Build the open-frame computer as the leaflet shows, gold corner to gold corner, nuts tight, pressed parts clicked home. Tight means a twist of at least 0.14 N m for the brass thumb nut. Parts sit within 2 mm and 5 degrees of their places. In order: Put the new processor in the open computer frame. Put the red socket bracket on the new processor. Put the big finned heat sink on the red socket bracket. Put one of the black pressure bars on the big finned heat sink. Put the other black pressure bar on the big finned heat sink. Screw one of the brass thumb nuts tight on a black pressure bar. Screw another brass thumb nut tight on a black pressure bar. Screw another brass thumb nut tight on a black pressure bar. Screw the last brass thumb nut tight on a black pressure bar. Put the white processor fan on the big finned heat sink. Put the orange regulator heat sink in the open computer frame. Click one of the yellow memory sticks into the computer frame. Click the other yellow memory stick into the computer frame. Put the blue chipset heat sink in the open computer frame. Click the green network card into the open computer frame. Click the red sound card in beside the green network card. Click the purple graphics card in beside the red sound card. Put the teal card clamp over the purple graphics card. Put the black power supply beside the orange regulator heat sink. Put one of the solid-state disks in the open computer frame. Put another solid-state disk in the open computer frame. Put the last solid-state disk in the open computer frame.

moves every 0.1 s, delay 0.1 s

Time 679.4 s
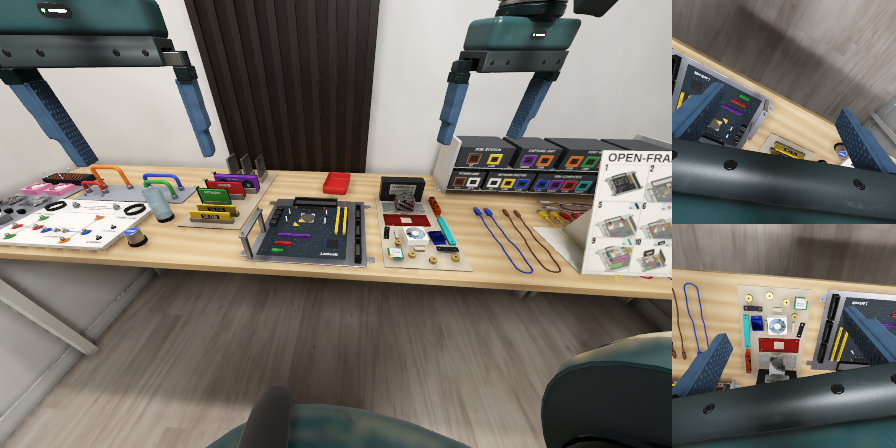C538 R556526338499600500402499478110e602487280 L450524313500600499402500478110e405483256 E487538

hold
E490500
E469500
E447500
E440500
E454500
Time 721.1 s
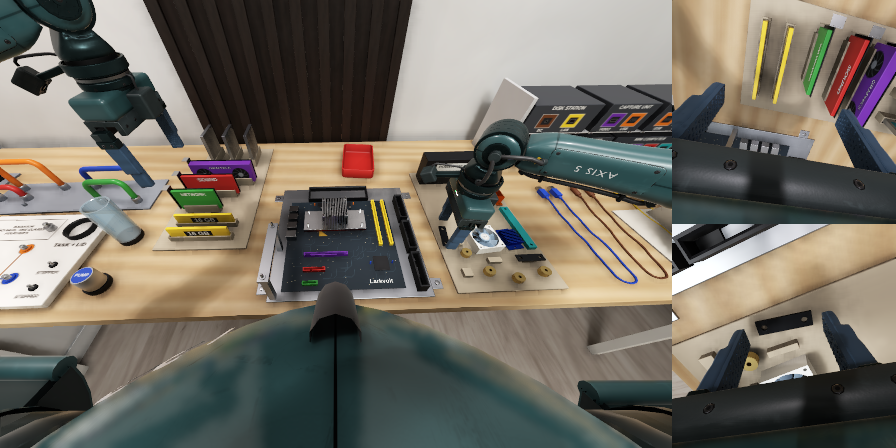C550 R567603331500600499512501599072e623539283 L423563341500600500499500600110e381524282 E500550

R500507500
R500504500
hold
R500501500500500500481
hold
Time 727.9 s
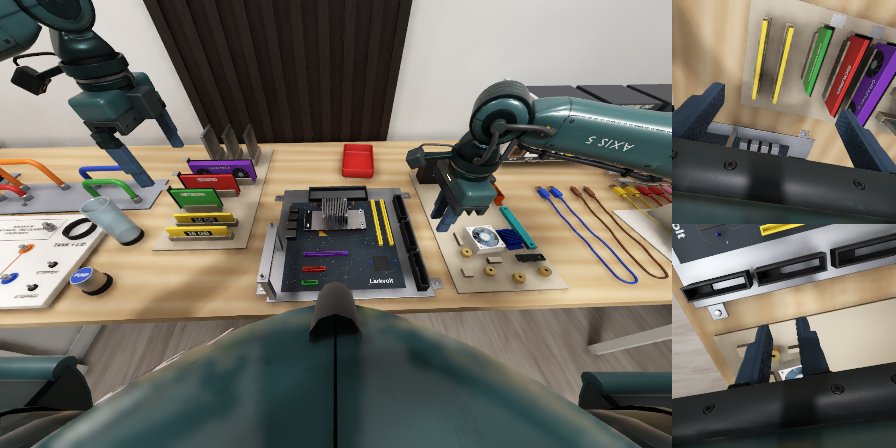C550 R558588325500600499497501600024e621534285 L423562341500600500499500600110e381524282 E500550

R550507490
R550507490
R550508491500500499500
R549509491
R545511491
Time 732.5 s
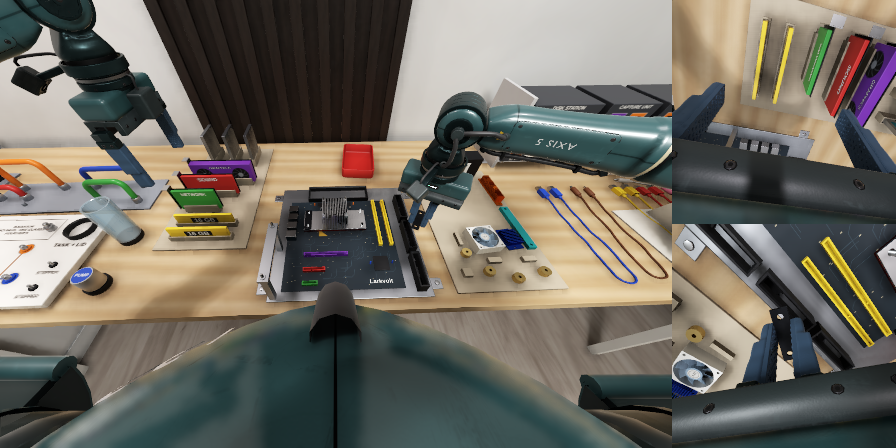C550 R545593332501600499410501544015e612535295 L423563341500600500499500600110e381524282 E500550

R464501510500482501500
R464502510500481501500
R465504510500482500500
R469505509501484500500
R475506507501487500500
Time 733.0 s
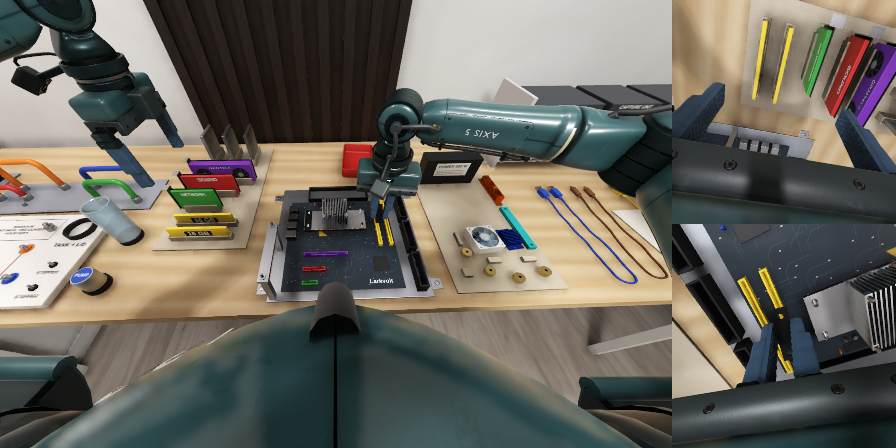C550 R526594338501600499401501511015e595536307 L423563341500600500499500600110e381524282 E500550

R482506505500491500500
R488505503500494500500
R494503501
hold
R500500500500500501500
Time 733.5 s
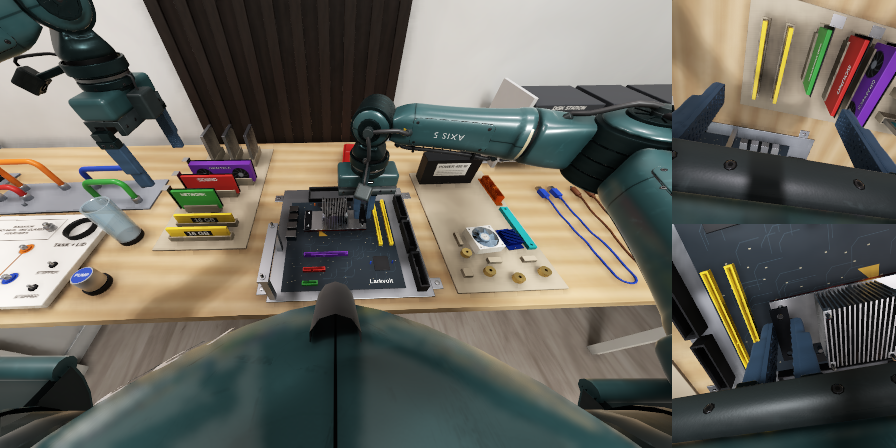C550 R518597340501600500400501498015e587537311 L423563341500600500499500600110e381524282 E500550

hold
R500500500500500500500
R500502500
R500505500
R500507500
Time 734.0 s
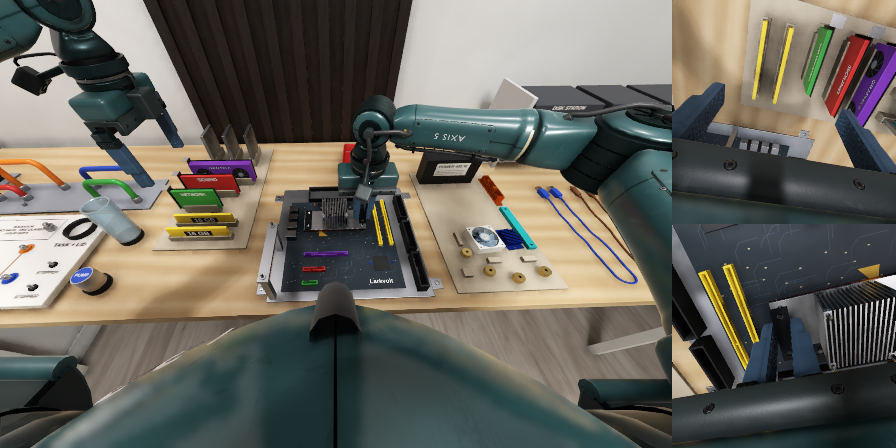C550 R518598340501600500400501498015e587538311 L423563341500600500499500600110e381524282 E500550

R500507500
R500507500
R500506500e500500500
R500504500e500499500
Re500500500
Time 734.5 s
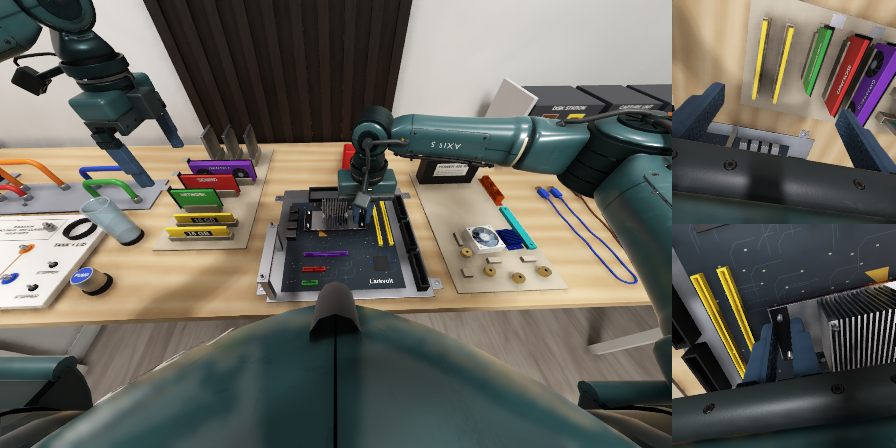C550 R518601340501600500400501498015e587539311 L423563341500600500499500600110e381524282 E500550

hold
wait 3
R500500500500500500510
R500500500500500500506
hold
hold
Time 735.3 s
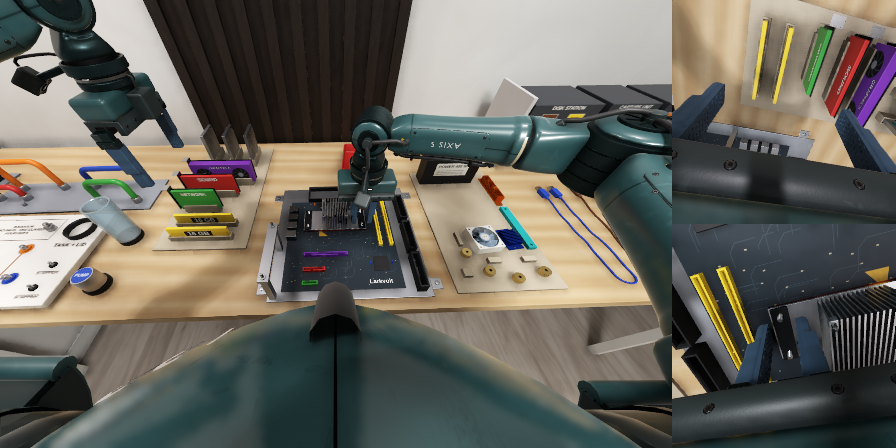C550 R518601340501600500400501498021e587539311 L423563341500600500499500600110e381524282 E500550

R500498500
R501491500
R503484499
R512481494
R524483488
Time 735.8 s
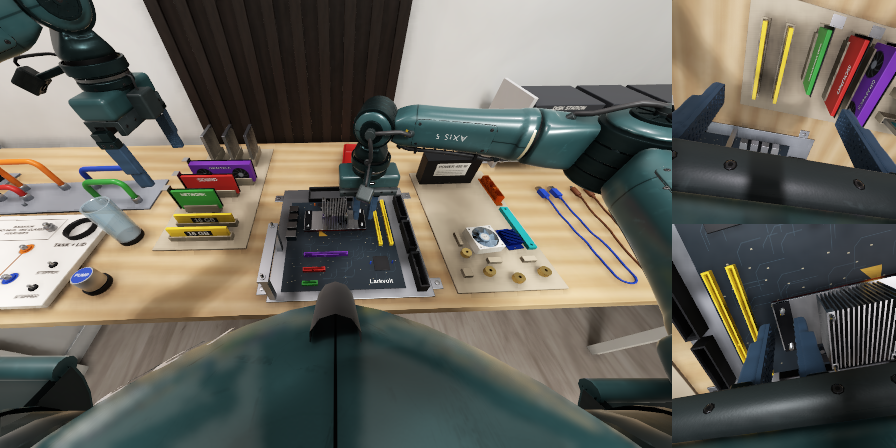C550 R520596340501600500400501498021e587537311 L423563341500600500499500600110e381524282 E500550

R535489483
R541496480500500500513
R543500479
R543503479
R544505478e537500467
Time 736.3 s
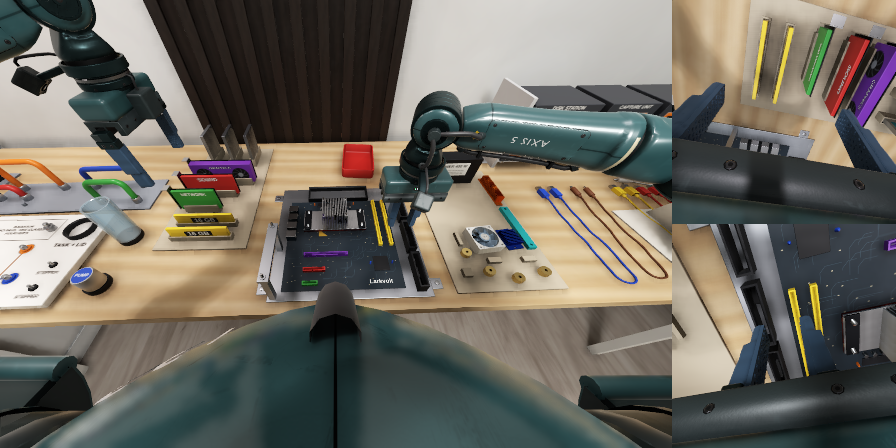C550 R540592329500600500400500498034e606535300 L423563341500600500499500600110e381524282 E500550

R544505478e536499463
R543505478
R542506479
R543506479
R542507479
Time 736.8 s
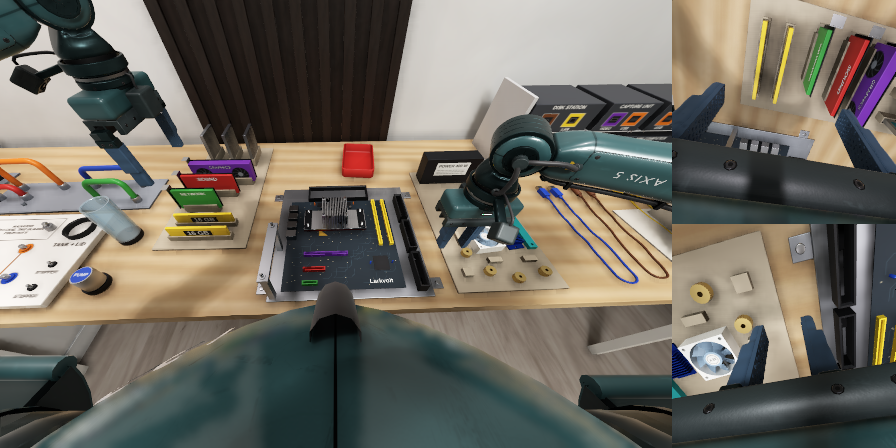C550 R564595317500600500400500498034e625536279 L423562341500600500499500600110e381524282 E500550

R536507482
R529506485
R522504490
R515503493
R507502496
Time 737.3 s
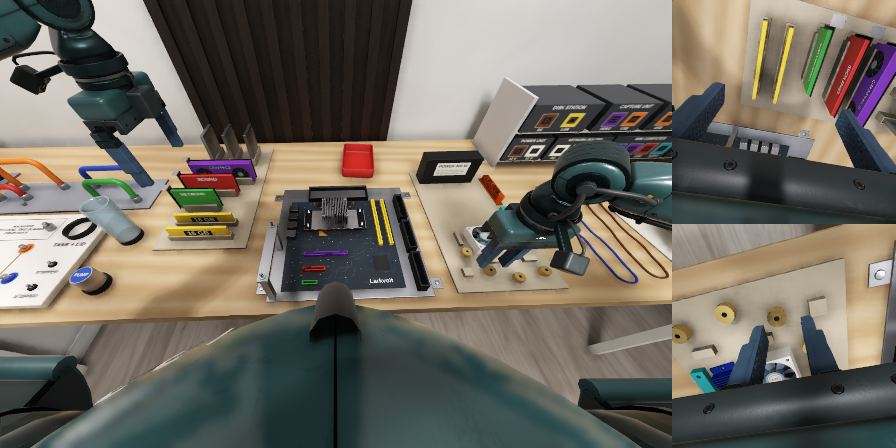C550 R581598308500600500400500498034e634538257 L423562341500600500499500600110e381524282 E500550

R502501499
hold
hold
R500504500
R499510500
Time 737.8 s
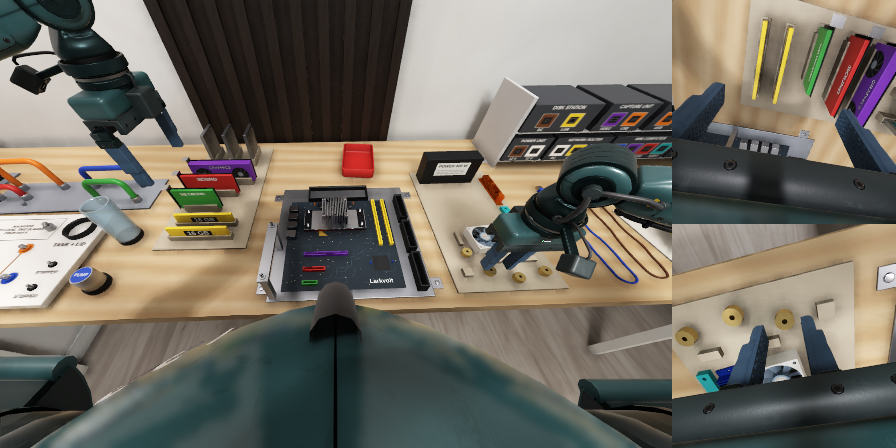C550 R582599308500600499400500498034e635538255 L423562341500600500499500600110e381524282 E500550

R499514500
R500515500
R500510500
R500504500
hold
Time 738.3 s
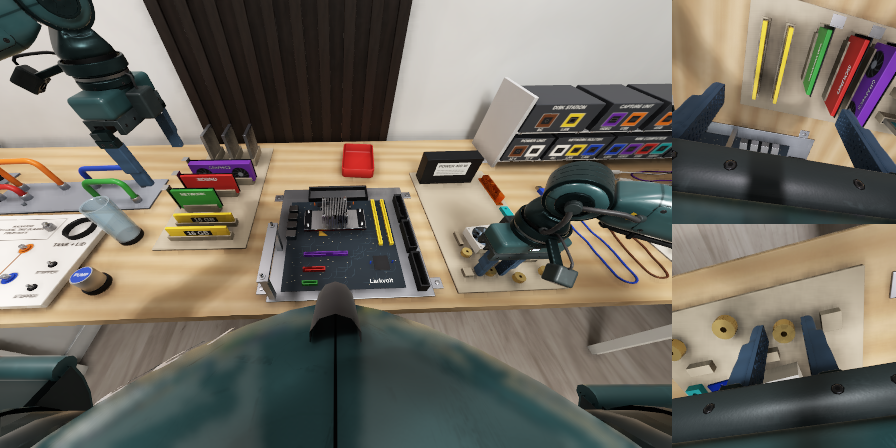C550 R582605308500600499400500498034e635539256 L423562341500600500499500600110e381524282 E500550

hold
R500500500500500500479
hold
hold
hold
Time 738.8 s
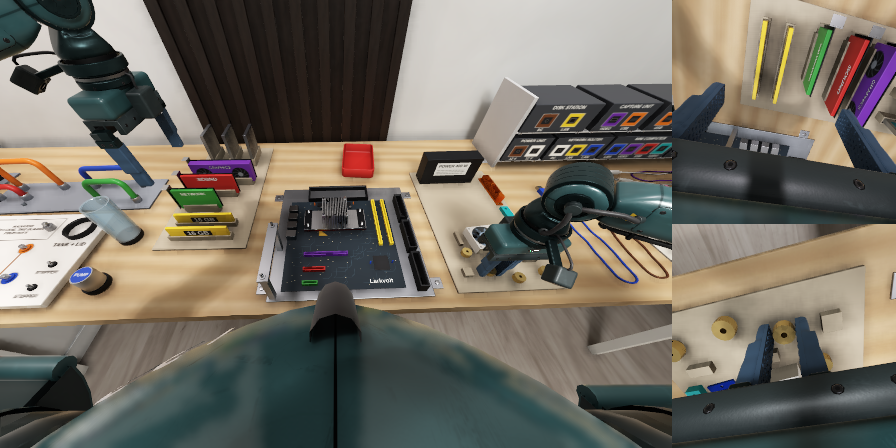C550 R582605307500600499400500498019e635539256 L423562341500600500499500600110e381524282 E500550

hold
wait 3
R498491501
R495482502
R484479506500497499500e496494519
R471479511499495499500e490493533
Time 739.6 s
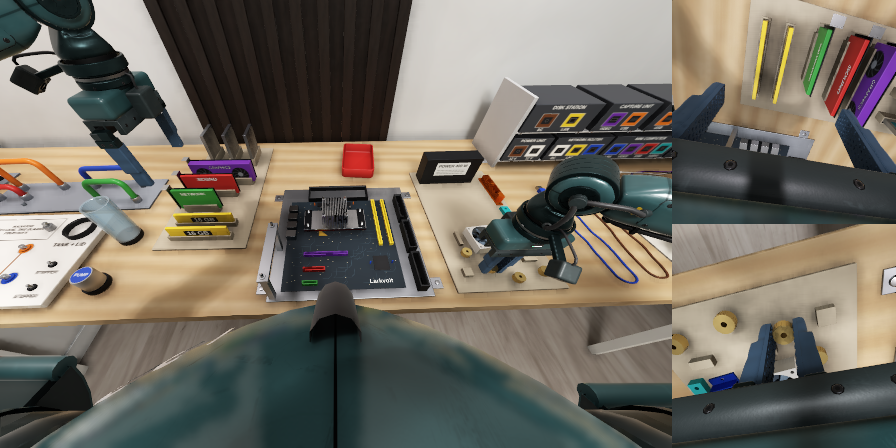C550 R581601308500600499400500498019e635539257 L423562341500600500499500600110e381524282 E500550

R461482516499494500500e482491545
R455485518500493501500
R452487519501493500500
R452488518500493500500
R452488519500492501500
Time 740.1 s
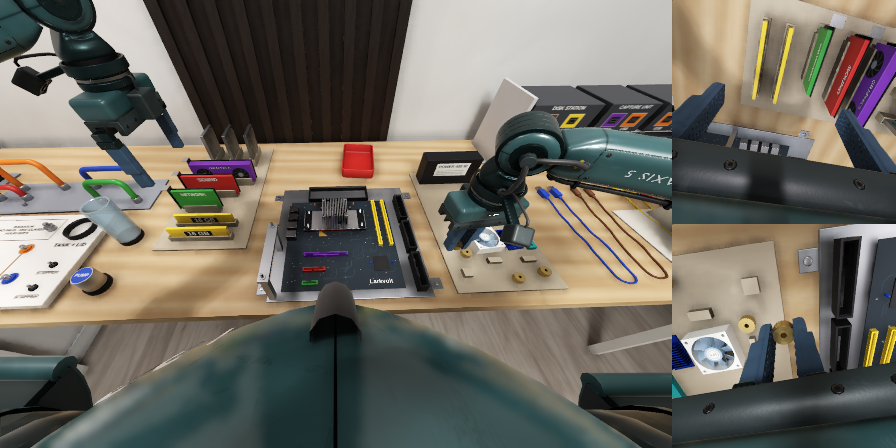C550 R559592317501600499401501486019e624535281 L423563341500600500499500600110e381524282 E500550

R452488519500492501500
R452489519501493500500
R452489519501493500500
R452488520500492501500e456491528
R452489519500492501500e454490524
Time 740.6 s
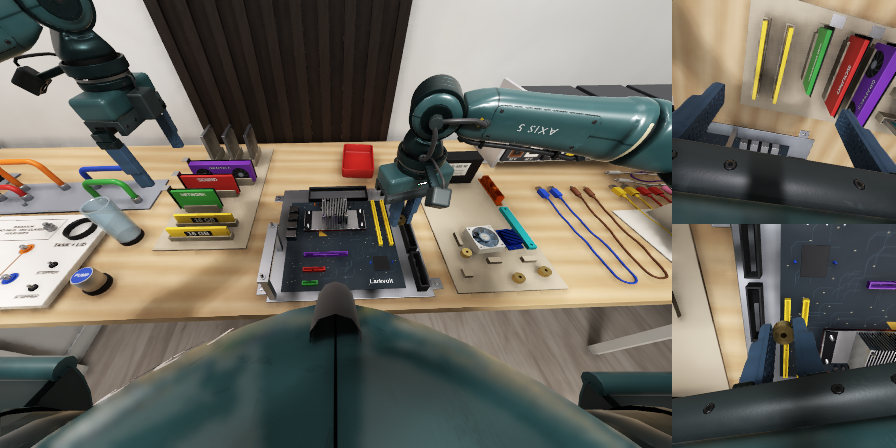C550 R532586328501600499404501472019e602532303 L423563341500600500499500600110e381524282 E500550

R452492519501493500500
R452494519501493500500
R451497520500492501500
R451501520500492501500
R452507519501493500500
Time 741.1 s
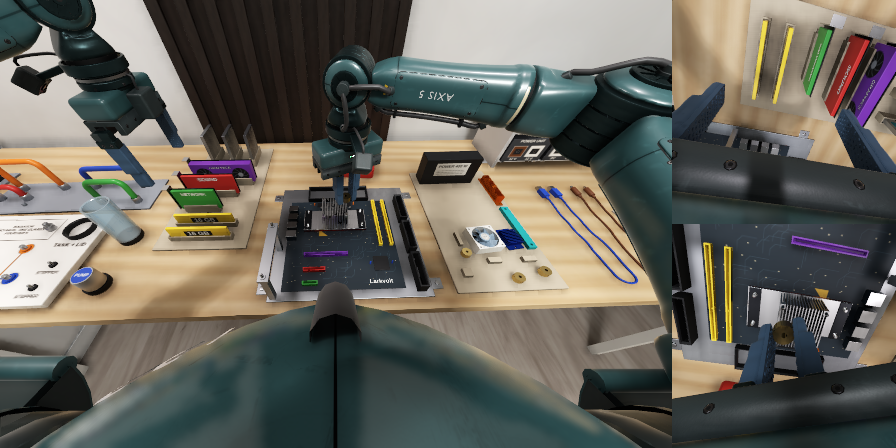C550 R505581339501600499409500458019e575529314 L423562341500600500499500600110e381524282 E500550

R457514518501493500500
R472523512
R489530505501498501500
R498527502
R500519501
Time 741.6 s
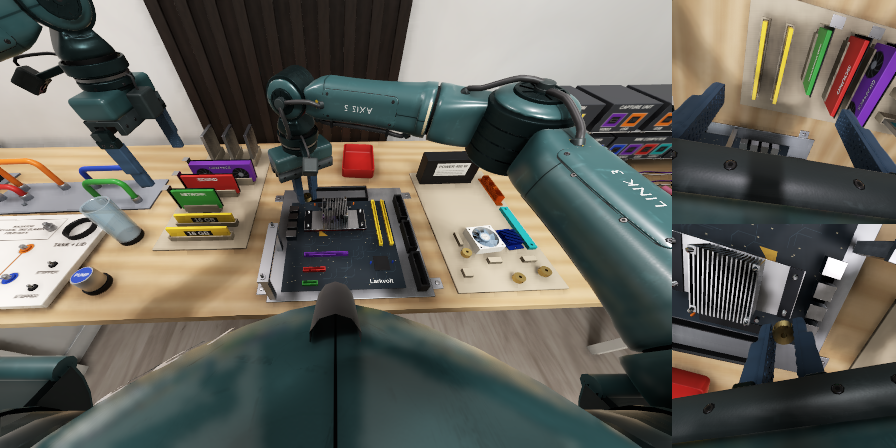C550 R487591346501600500414501449019e555534316 L423562341500600500499500600110e381524282 E500550

R500509500
R501502500
R501500500
hold
hold
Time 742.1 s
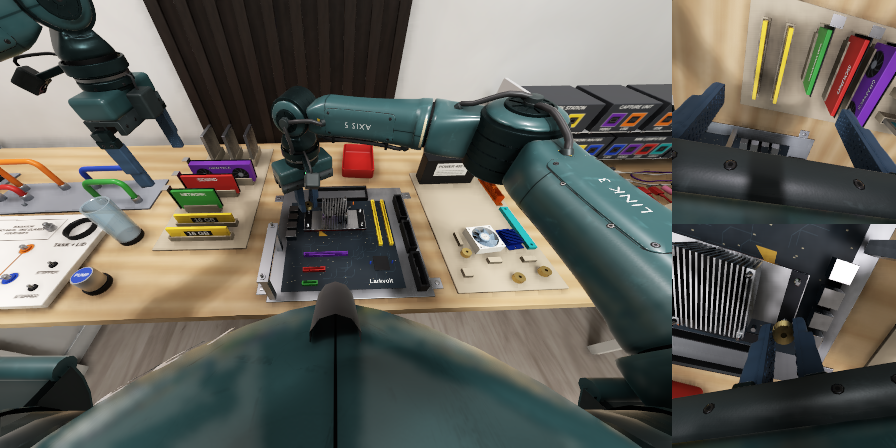C550 R487596346501600500414501449019e555537316 L423562341500600500499500600110e381524282 E500550

R500502500
R500505500
R500507500
R500507500
R500505500
hold
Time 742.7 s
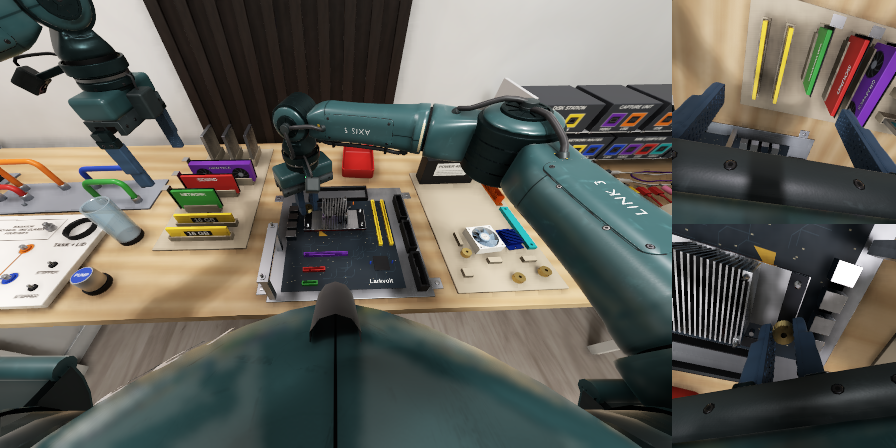C550 R487599346501600500414501449019e555538316 L423562341500600500499500600110e381524282 E500550

R500501500
hold
hold
R500501500500523500500
R500501500500546500500
R500501500500553500500
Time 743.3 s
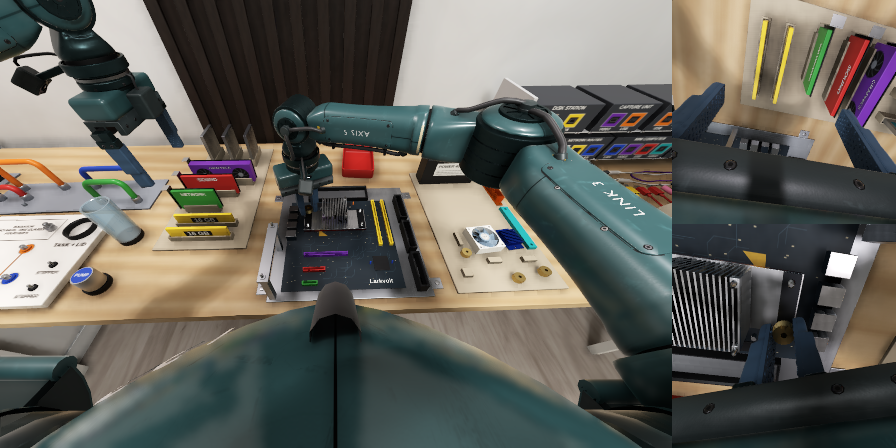C550 R487599346501600500404501471019e555538316 L423562341500600500499500600110e381524282 E500550

R500501500500553500500
R500501500500554500500
R500501500500554500500
R499501500500554500500
R499501500500555500500
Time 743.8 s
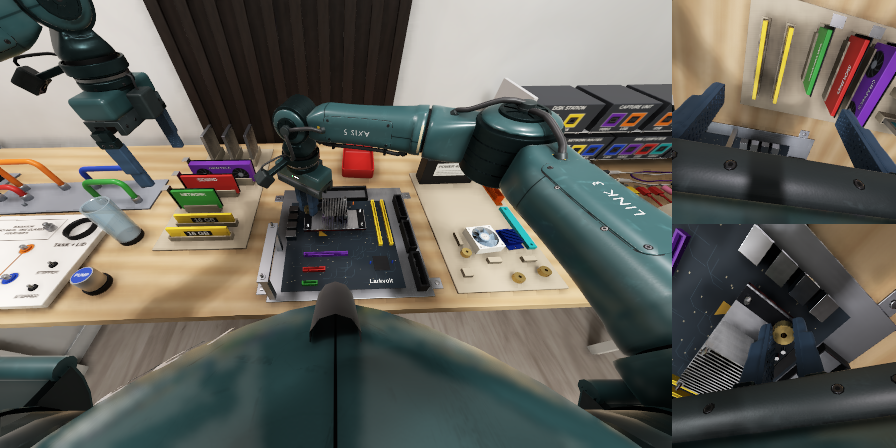C550 R487599346501600500424501565019e555538316 L423562341500600500499500600110e381524282 E500550

R499501500500554500500
R499501500500554500500
R499501500500554500500
R499500501500554500500e500497500
R499500501500554500500
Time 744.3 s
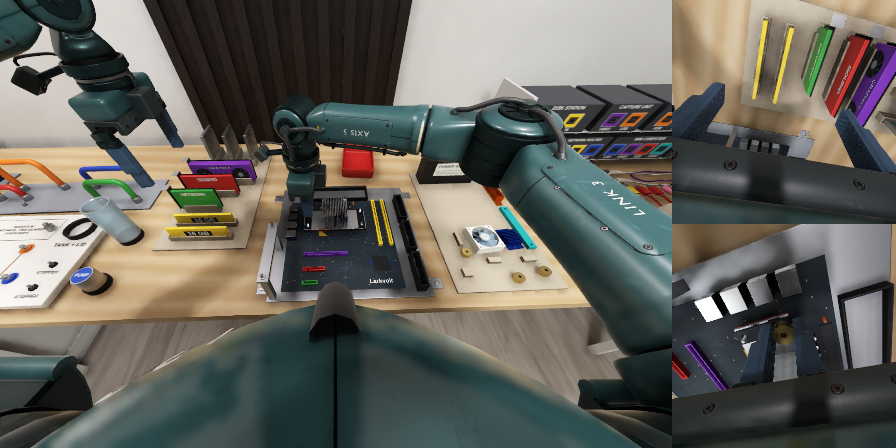C550 R487599346501600500516500599019e555538316 L423562341500600500499500600110e381524282 E500550

R499500501500554500500
R499500501500555500500
R499500501501555500500
R499500501501554500500
R499500501501554500500
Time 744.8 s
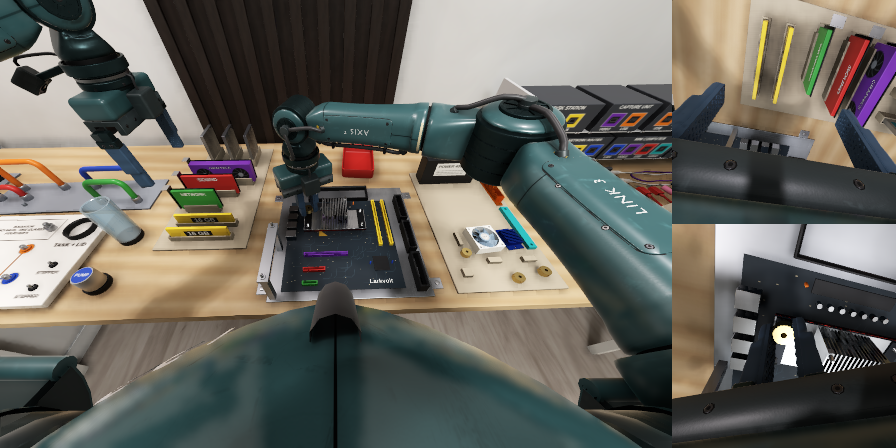C550 R487599346501600499593499538019e555537316 L423562341500600500499500600110e381524282 E500550

R499500501501554500500
R500500501500554500500
R500500501500554500500
R500500501501554500500
R500500501500553500500
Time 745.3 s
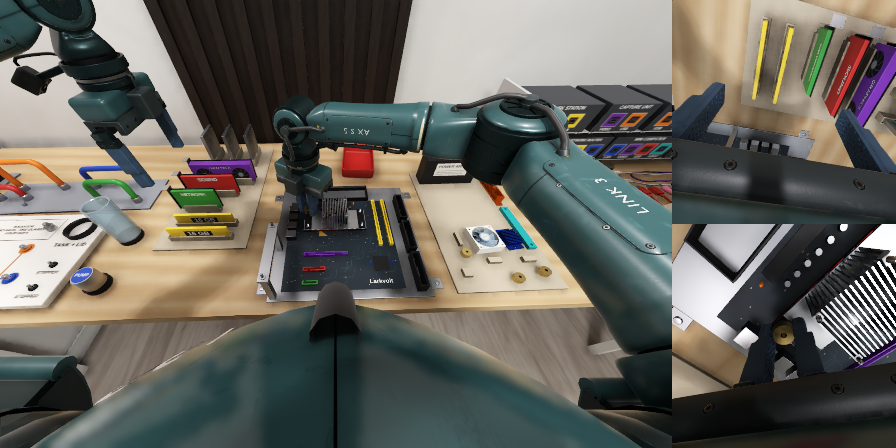C550 R487599346501600499580499441019e555537316 L423562341500600500499500600110e381524282 E500550

R500500501500554500500e498494500
R500500501500554499500
R500500501500550499500
R500500501500531500500
hold
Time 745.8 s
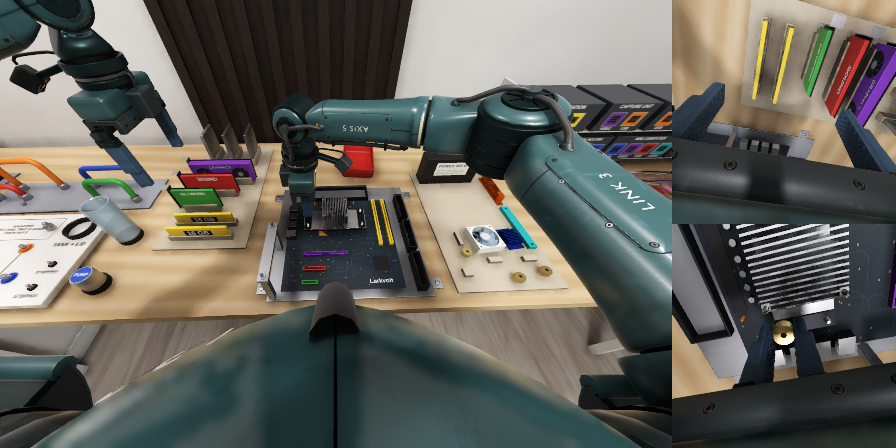C550 R487599346501600500498500400019e554535316 L423562341500600500499500600110e381524282 E500550

hold
R500500500500500500500
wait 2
R500500501500500500510
R500500501500500500507
R500500500
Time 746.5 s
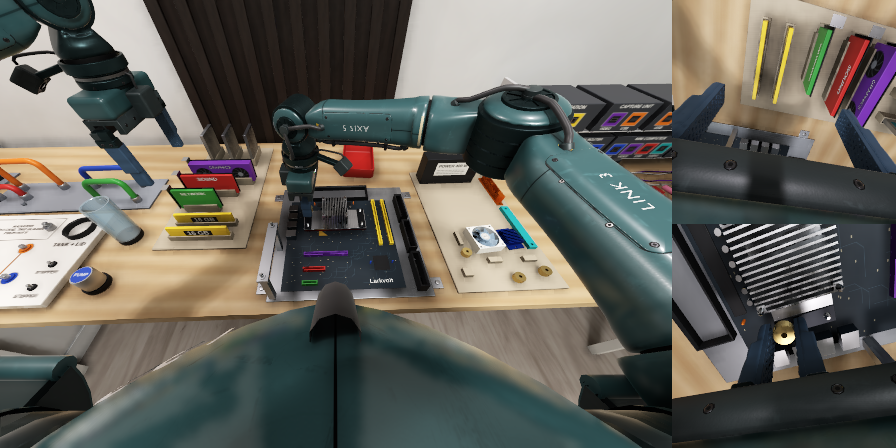C550 R487599347501600500494500400025e554534316 L423562341500600500499500600110e381524282 E500550

hold
R500500500500496500500
R500500500500477500500
R500500500500457500500
R500500500500449500500
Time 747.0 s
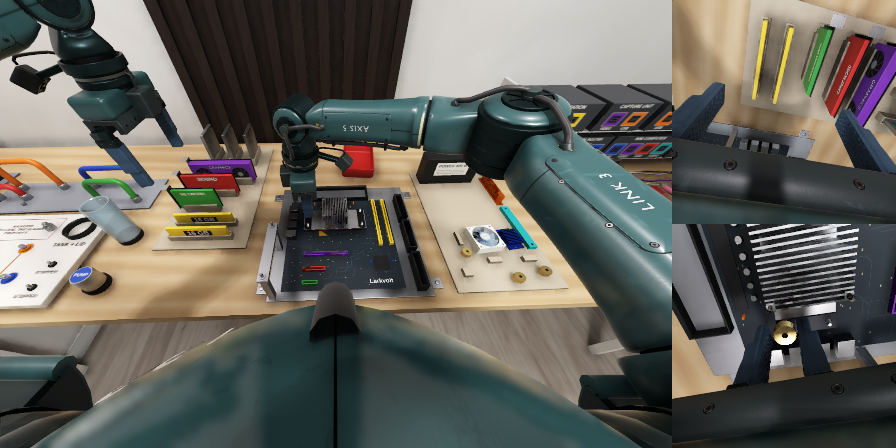C550 R487599346501600500518499402026e554535316 L423562341500600500499500600110e381524282 E500550

R500500500500447500500
R500501500500447500500
R500501500500447500500
R500500500500447500500
R500500500500447500500
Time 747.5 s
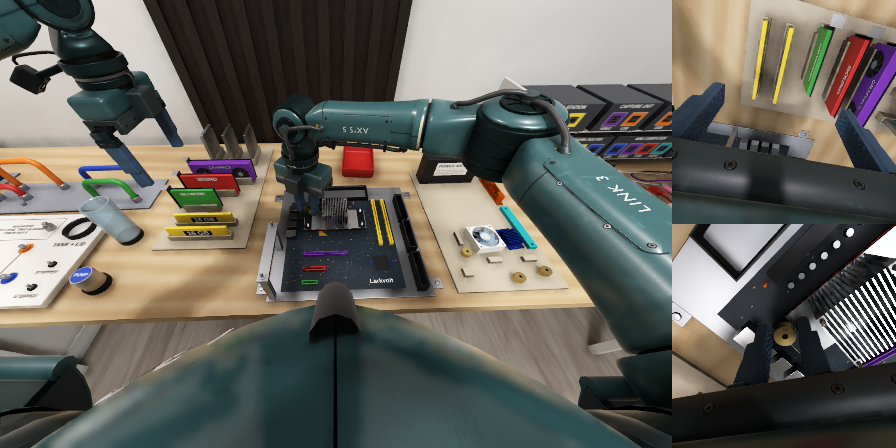C550 R487599346501600500593499463026e554536316 L423562341500600500499500600110e381524282 E500550

R500500500500447500500
R500500500500446500500
R500499500500446500500
R500500500500447500500
R500500500500447500500
